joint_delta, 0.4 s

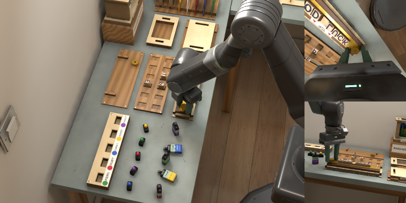R joints 2 46 95 0 39 118, 519 -78 38, 0 0 -100, -87 50 0, 36. Torso joints 464. Camera 250 849 1432, 22 -53 -82, -93 -36 -2

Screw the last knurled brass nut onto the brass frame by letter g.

R500485497500518502499
